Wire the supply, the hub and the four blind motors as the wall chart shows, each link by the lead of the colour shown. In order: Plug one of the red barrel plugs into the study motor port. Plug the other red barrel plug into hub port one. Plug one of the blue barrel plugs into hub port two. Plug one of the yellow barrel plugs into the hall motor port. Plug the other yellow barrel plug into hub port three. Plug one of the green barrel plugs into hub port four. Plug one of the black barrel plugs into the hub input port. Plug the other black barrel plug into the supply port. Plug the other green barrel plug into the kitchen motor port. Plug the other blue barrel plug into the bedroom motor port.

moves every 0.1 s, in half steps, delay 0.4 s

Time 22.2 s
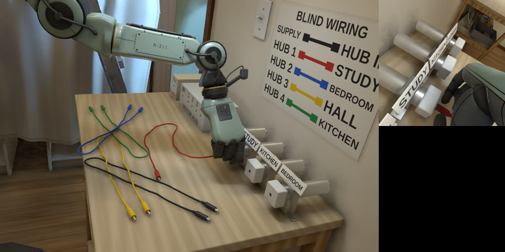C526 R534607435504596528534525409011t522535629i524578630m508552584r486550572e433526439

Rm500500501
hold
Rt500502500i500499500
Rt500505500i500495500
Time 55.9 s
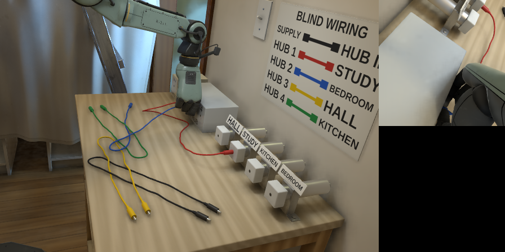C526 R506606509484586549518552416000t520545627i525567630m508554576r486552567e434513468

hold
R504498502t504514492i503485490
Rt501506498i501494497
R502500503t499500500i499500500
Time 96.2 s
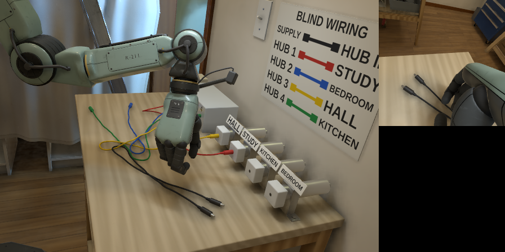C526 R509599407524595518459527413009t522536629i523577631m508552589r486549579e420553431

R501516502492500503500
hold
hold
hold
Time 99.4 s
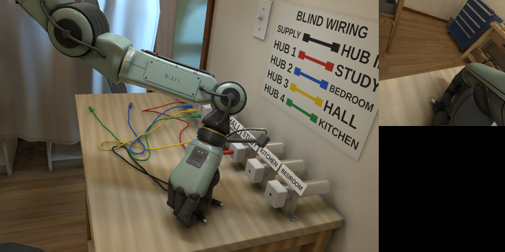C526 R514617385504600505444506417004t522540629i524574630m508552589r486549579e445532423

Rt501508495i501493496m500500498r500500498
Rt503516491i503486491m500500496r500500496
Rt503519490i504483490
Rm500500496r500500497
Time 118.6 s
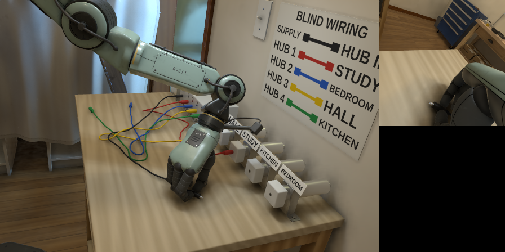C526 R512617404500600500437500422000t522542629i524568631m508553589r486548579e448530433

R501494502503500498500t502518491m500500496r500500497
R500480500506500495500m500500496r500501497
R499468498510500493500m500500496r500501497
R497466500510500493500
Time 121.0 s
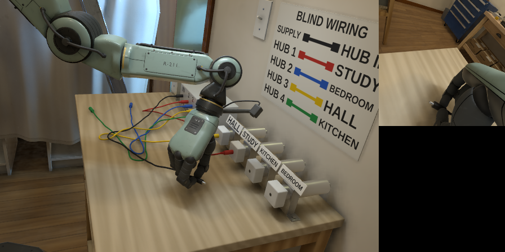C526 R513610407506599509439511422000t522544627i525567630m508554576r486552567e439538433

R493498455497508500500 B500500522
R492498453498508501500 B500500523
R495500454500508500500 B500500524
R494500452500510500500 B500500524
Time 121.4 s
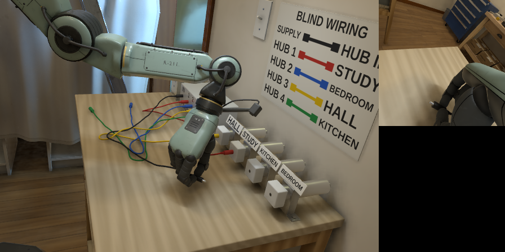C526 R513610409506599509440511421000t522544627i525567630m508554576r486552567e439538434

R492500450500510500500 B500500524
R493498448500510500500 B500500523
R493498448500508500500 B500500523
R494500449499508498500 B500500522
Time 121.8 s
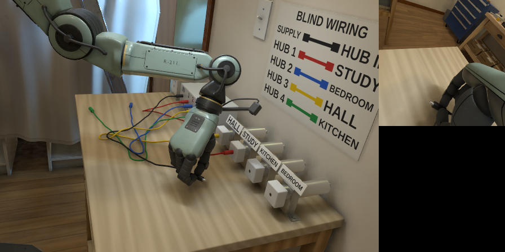C526 R513610410506599509440511421000t522544627i525567630m508554576r486552567e439537436

R492502450497510500500 B500500522
R494500452498510501500 B500500521
R495498454500508500500 B500500519
R495498454500508500500 B500500518
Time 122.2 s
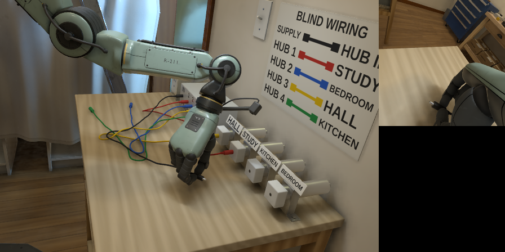C526 R513610410506599509440511421000t522544627i525567630m508554576r486552567e440536436

R493500458500508500500t503517491i504481486 B500500517
R494500459500506500500 B500500515
R495500464500506500500 B500500514
R496498468500506500500 B500500512
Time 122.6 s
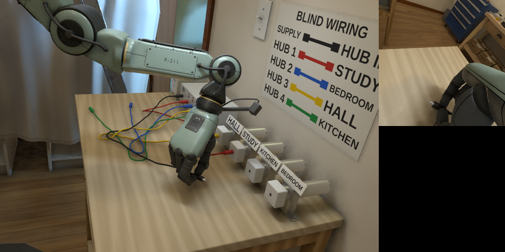C526 R513610410506599509440511421000t522544627i525567630m508554576r486552567e440535437

R495500471498506501500 B500500510
R497500472 B500500508
R497500477499504498500 B500500506
R497500482 B500500504
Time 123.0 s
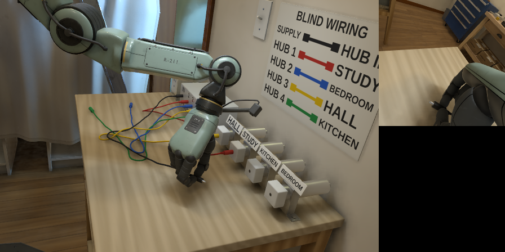C526 R513610409506599509439511421000t522544627i525567630m508554576r486552567e440534436

R496500485500502500500 B500500502
R497500490500502500500
R500500493500502500500
R499500496
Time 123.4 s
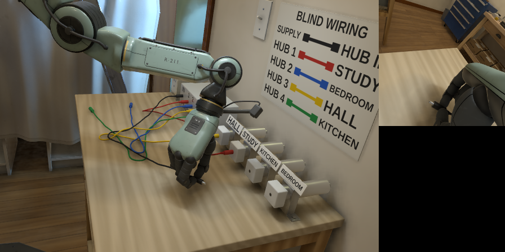C526 R513610407506599508438510422000t522544627i525567630m508554576r486552567e440533436

R499498496
hold
hold
R498498501
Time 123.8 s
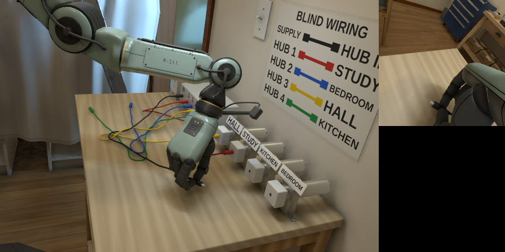C526 R512610405507599508438511423000t522544627i525567630m508554576r486552567e440533435

R498490507503500498500
R495482514506500495500
R490474523508498491500
R484470532509496488500
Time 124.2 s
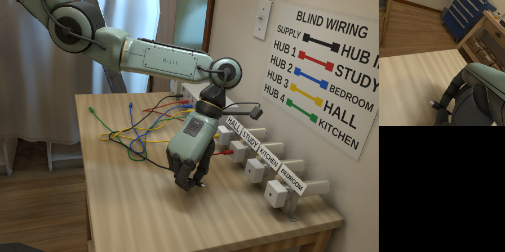C526 R512610404507599508437511423000t522544627i525567630m508554576r486552567e440533434

R481468537509496488500
R476472544509494486500
R469478549508492484500
R466482551508492484500
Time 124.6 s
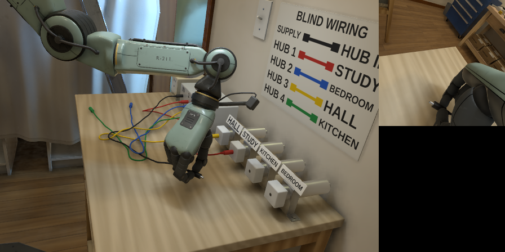C526 R511605408512598513439517423000t522544627i525567630m508554576r486552567e435538435

R462480556508492481500
R456480564509490478500t503517492
R452482572510488477500
R450484583509488478500
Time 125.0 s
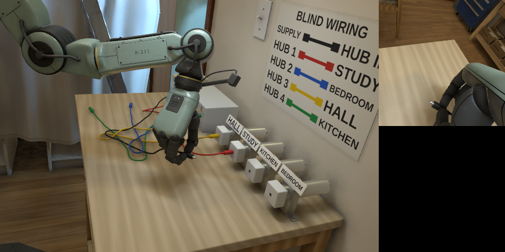C526 R506599418522596519446529421000t522544627i525567630m508554576r486552567e423548438

R451486598509484483500
R455490610507480490500
R463496616504478495500
R467500618503476498500
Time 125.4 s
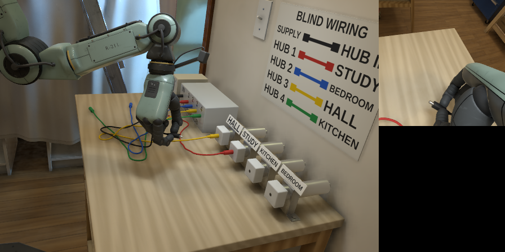C526 R496594433536589527458542420000t522544627i525567630m508554576r486552567e406558442

R468502620503474500500
R468502620501474502500
R467500618501474502500i505480485
R467500618503474500500
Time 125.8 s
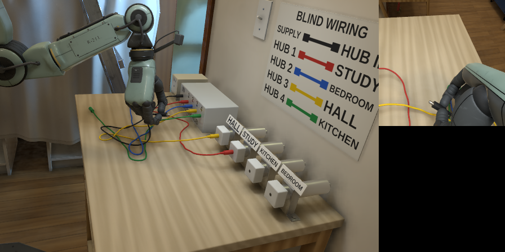C526 R487592458538585536473547416000t522544627i525567630m508554576r486552567e393562447

R470502619504474502500
R476506621502474503500
R485508622502474503500
R492512622505474504500
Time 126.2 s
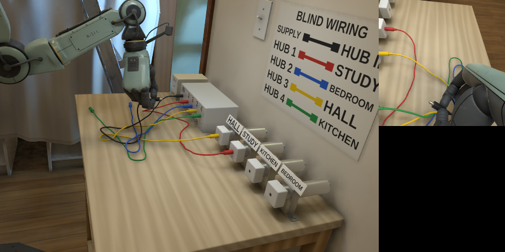C526 R479592484531585542490547412000t522544627i525567630m508554576r486552567e390562452

R500514623506474505500
R501516620506476505500
R500516616505478504500
R496518606504484502500
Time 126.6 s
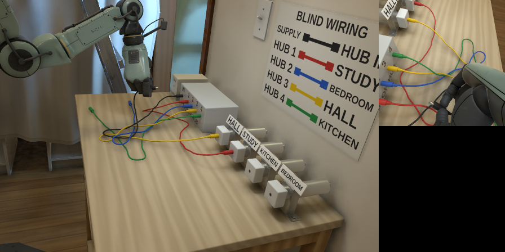C526 R474594511521585548506548413000t522544627i525567630m508554576r486552567e391561460

R487516592503490500500
R485514569
R490510546
R495504524
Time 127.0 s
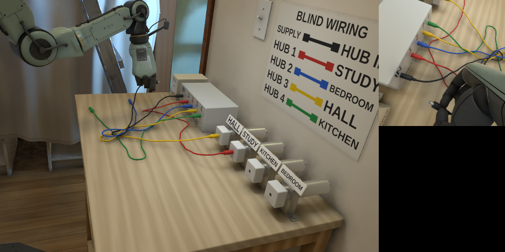C526 R473597537509584553519551416000t522544627i525567630m508554576r486552567e398556472

R497500510501500502500
hold
hold
hold
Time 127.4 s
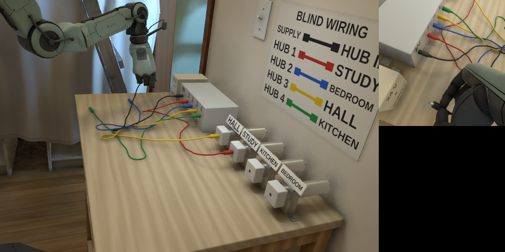C526 R471600550508584554521552417000t522544627i525567630m508554576r486552567e400552480

R514508505499496506500
R527516509497490512500
R537520512496488518500
R541522514495488519500t503517493
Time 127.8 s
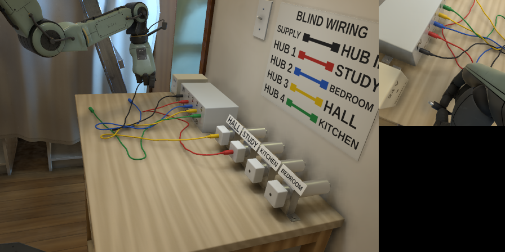C526 R471600551507584554521552417000t522544627i525567630m508554576r486552567e400551481

R540518513495488516500
R533510510497492510500
R523504507499498506500
R512500503
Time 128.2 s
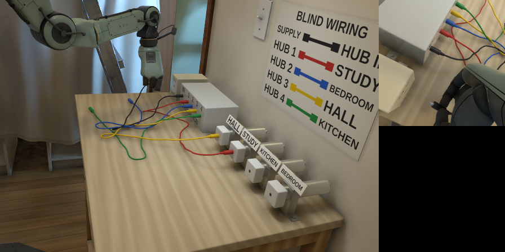C526 R476604553495585552521552417000t522544627i525567630m508554576r486552567e407547485

hold
hold
hold
hold
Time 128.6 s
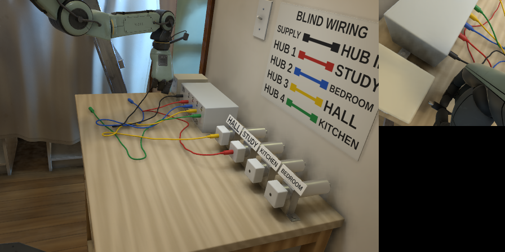C526 R482606555486585550521552417000t523544628i525567630m508554576r486552567e417537491

hold
R507498502
R514498505500498497500
R516498505
R514500505
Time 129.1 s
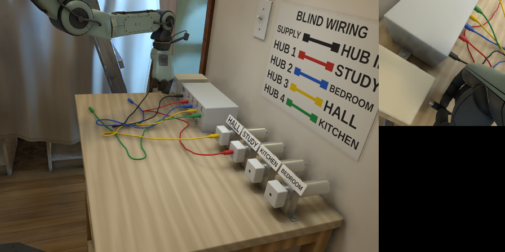C526 R482606555486585550521552417000t523544628i525567630m508554576r486552567e418537491

R512498506
R510496507
R514496509
R518494511
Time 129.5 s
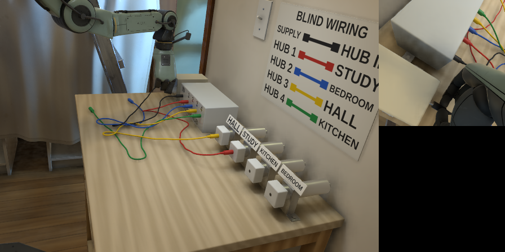C526 R485606556487585550522552418000t523544628i525567630m508554576r486552567e419535492

R522494513
R524494515
R521496511t504518489i504481488
R513498508
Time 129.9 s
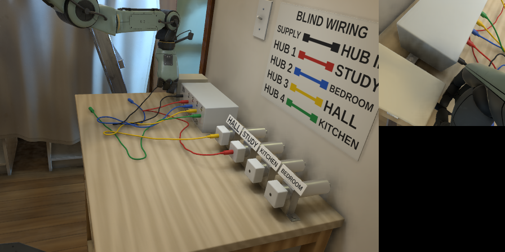C526 R487606557486585550522552418000t522544628i525567630m508554576r486552567e422531494

R505496504500500497500
R501496502
R501498502
hold
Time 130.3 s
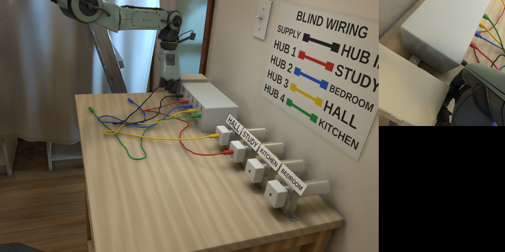C526 R489606557486585550522552417000t520545627i525568630m508554576r486552567e424528496

hold
R501498502t502509495i502490494
Rt499500500i500499500
R500500500t500499500i500501500
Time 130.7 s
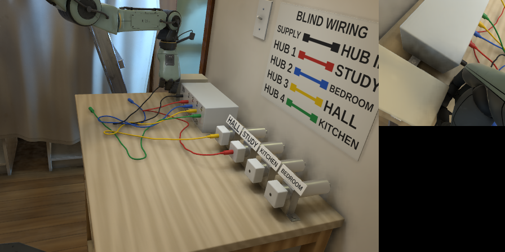C526 R489606557487586550522552417000t521545628i525568631m508554576r486552567e423530495

hold
Rt501500499i500500499
R500498500t500499500i500501500
R501492494t500495500i499505500m500500501r500500501
R497484490t501492500i499508499m500499506r500498505
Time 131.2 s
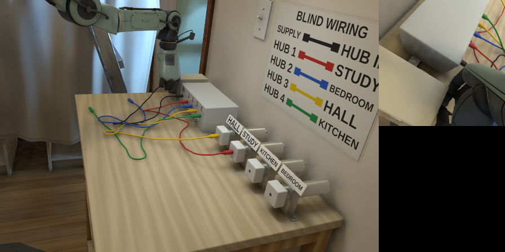C526 R489606557487586550522552417000t521543628i525570631m508554576r486552567e422530494

R483480485502502496500t501495501m500498509r500499506
R469478483502504493500i499502500m500499509r500499506
R459478483501506492500m500500507r500499506
R461480485501506492500r500498505
R465486487502504493500r500498504
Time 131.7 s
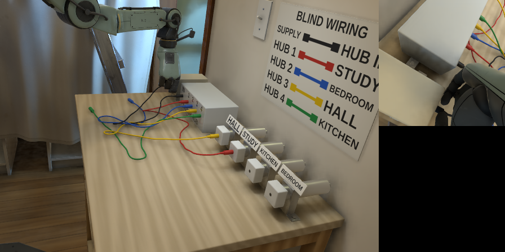C526 R488604556488585550522552417008t521537628i524576630m508553580r486551571e422532493

R480492493502502496500m500500501
hold
hold
hold
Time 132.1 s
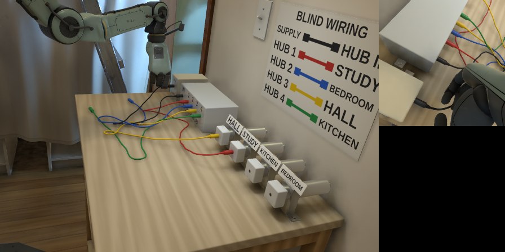C526 R480599552496585552522552417009t522536629i523577631m508552588r486549578e412542487

hold
R499500498500498500500
R492500489498490501500
R479500476497478502500
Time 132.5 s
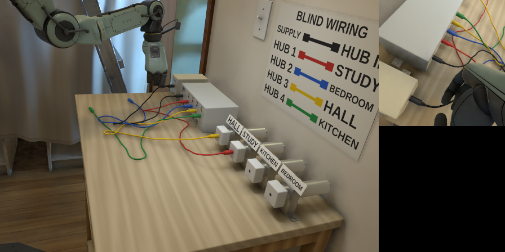C526 R479598552497585553522552417009t522536629i523577631m508552589r486548579e409545485

R462500456494458502500
R447500437490442503500
R440498428488434504500
R437500427487430502500
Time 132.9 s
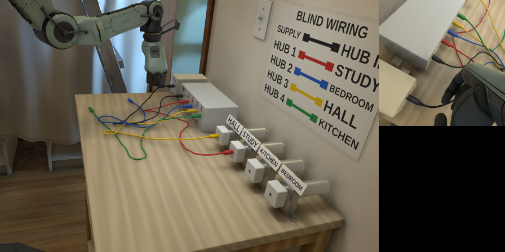C526 R477598550494585552527551418009t522536629i523577631m508552589r486548579e409546485

R435502428487428500500
R434502427487428500500
R433500425486428498500
R430500425486428495500
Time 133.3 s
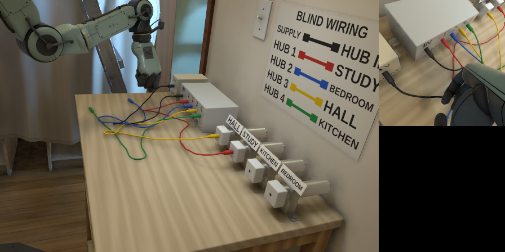C526 R465598536472589537559546434009t522536629i523577631m508552589r486548579e401553475

R427500425488426494500
R427502425488426494500
R432506431490432490500
R439512436492440486500
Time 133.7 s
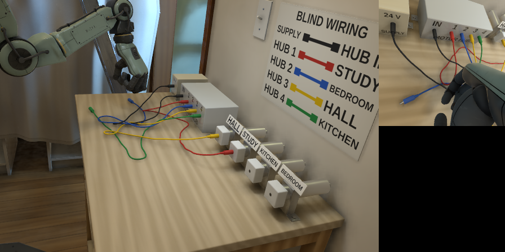C526 R450598518461592509587540471009t522536629i523577631m508552589r486548579e388561463

R455528454496456485500
R472542473502474483500
R488532487503488488500
hold
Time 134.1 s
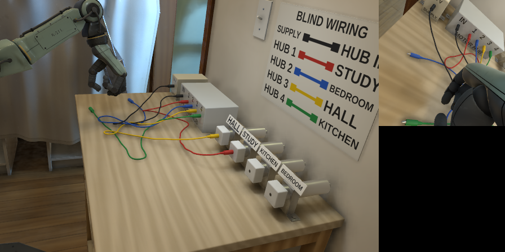C526 R435599501471594482593532518009t522536629i523577631m508552589r486548579e371566446

R500502500
hold
hold
R500498500
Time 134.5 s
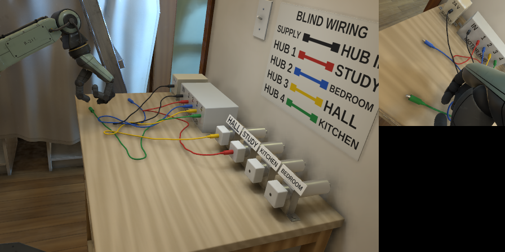C526 R430605495485596478591522534009t522536629i523577631m508552589r486548580e357565432

Re502510503
Re505522506
Re508528507
Re509532508
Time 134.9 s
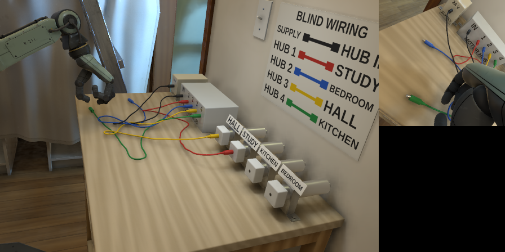C526 R430605495484596478591522534009t522536629i523577631m508552589r486548580e357565432

Re511536512
Re512540513
Re514540515
Re514538515
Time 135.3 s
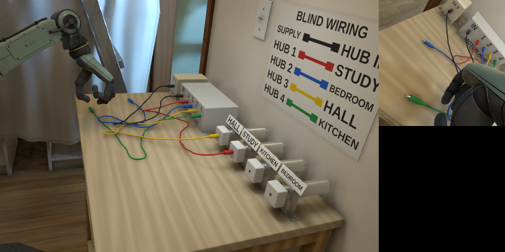C526 R430605495484596479591522534009t522536629i523577631m508552589r486548580e358569433

Re514534515
R500500500e512530513
Re510524510
R500502500
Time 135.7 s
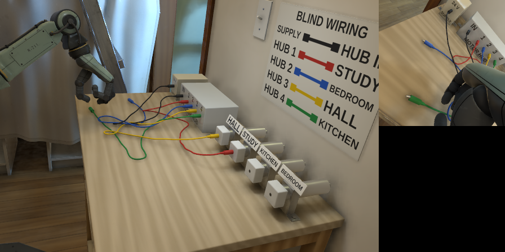C526 R430605495485596479591522534009t522536629i523577631m508552589r486548580e360577435

hold
hold
hold
R501510502502500496500
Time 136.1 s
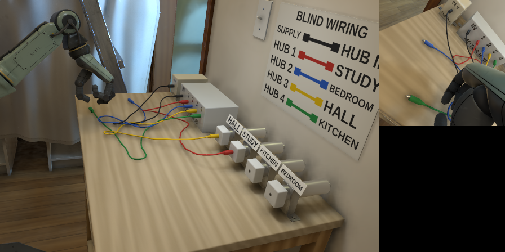C526 R430605495485596479591522534009t522536629i523577631m508552589r486548580e362584437

R501520502502500493500
hold
R499504498
hold
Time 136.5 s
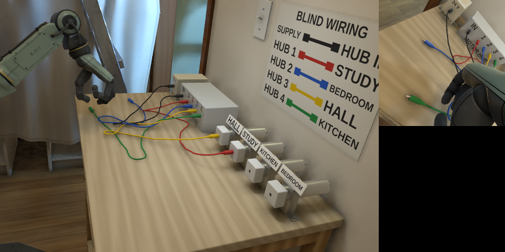C526 R430606495485597479591522534009t522536629i523577631m508552589r486548580e362584438

hold
R495508514502500496500
R489514528502500493500
R484522535501502492500
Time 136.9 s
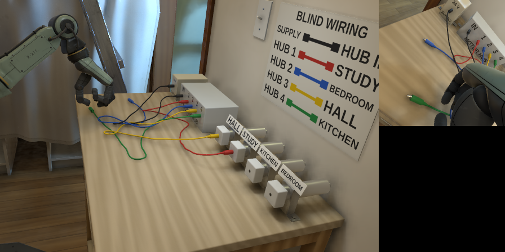C526 R430608495487597479592519534009t522536629i523577631m508552589r486548580e360584435

R484526535504502492500
R490528520506500491500
R496526505506500491500
R497522500504500492500
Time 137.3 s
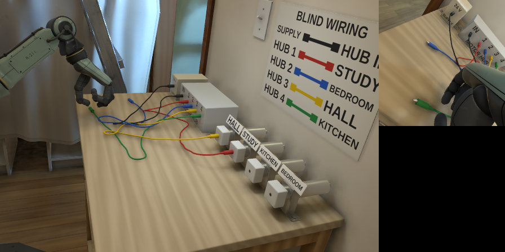C526 R429610499491598480593516534009t522536629i523577631m508552589r486548580e360584434

R499516498
hold
R500506500500500500500
hold
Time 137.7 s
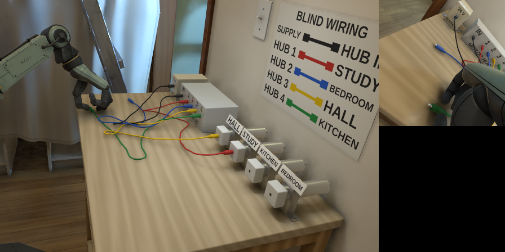C526 R427616503497598483594509534009t522536629i523577631m508552589r486548580e359583430

hold
Rt501501500i500500501
Rt500504500i500497501
Rt500504500
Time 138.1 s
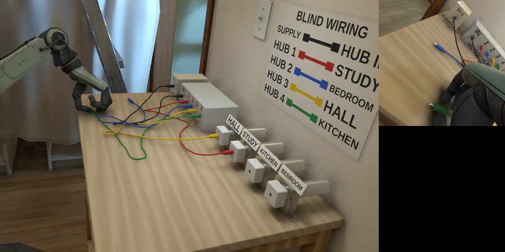C526 R428617503499599484594506534008t522536629i524576629m508552589r486548580e358583428

Ri500496501
Rt500502500i500496501
Rt500502500i500496501
Rt500503500i500496501
Rt500504500i500496501
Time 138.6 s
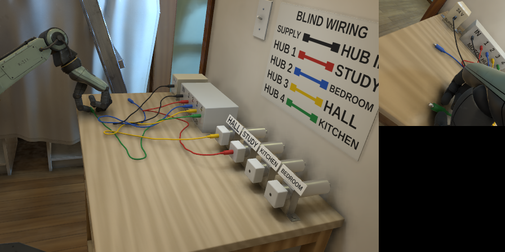C526 R428617503499599484594506534004t522540629i524574630m508552589r486548580e358583428

Rt500499500i500495501
Rt501503498i501497498
Rt502512493i502490493m500500497r500501497
Rt503520489i504484489m500500496r500500496
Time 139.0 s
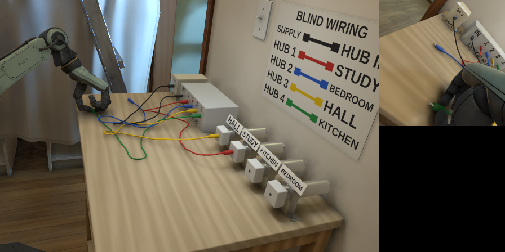C526 R428617503499599484594506534000t522542629i524570631m508552589r486548580e358583428

Rt502519489i504482489m500500496
R497500500t502519490i504481488m500500496r500500497
R499492498498500504500m500500496r500500497
R500480500497500510500m500500496r500500497
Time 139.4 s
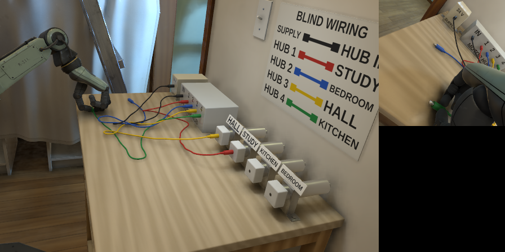C526 R428617503499599484594506534000t523544627i525568630m508552587r486549578e358583428

R501468502494500512500t502518490m500500496r500501497
R503466500494500512500i504480487m500500496r500501497
R503472500497500510500
R500484500m500501498r500501497
